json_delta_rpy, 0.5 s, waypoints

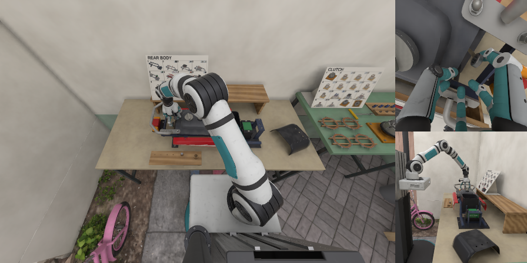R 598 354 188, 11 -5 -99, 47 88 0, 32, tips 0 -24 146, 61 -20 147, 14 19 147, -14 20 146, -32 -10 148. Base. Head 0 57. Camera 13 189 906, 54 0 -84, 0 -100 0

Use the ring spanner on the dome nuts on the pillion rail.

{"arm": {"position": {"x": -3.0, "y": 0.0, "z": -0.3}, "thumb": {"thumb_x": 0.0, "thumb_y": -0.5, "thumb_z": 0.5}, "index": {"index_x": -0.4, "index_y": 0.2, "index_z": 0.0}, "middle": {"middle_x": 0.0, "middle_y": 0.8, "middle_z": 0.1}, "ring": {"ring_x": -0.2, "ring_y": 0.2, "ring_z": 0.0}, "little": {"little_x": 8.4, "little_y": 2.8, "little_z": -1.6}}}
